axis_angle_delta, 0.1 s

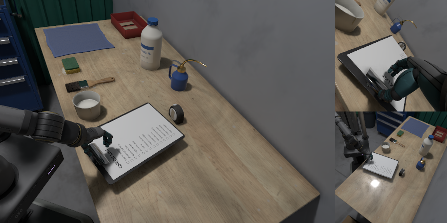R 337 173 89, 7 1 -100, 50 87 4, 46, tips 13 10 105, 20 69 105, 6 69 105. Camera 608 -216 717, -12 70 -70, 96 27 11

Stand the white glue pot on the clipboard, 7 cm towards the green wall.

position: 0.0 0.0 0.0; gripper: 5.3; thumb: 0.0 -0.5 0.1; index: 0.0 0.7 0.0; middle: 0.0 0.3 0.0
